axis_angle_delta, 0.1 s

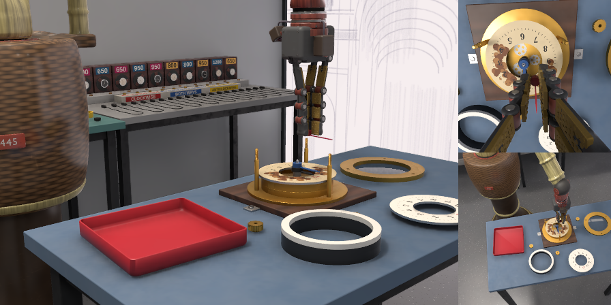R 456 507 137, 1 1 -100, -26 97 0, 11. Camera 1341 -67 334, -88 41 -23, 43 90 -1

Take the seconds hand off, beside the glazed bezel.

position: 0.3 5.1 0.3; rotation: -0.85 0.52 0.11 0.3; gripper: 0.0
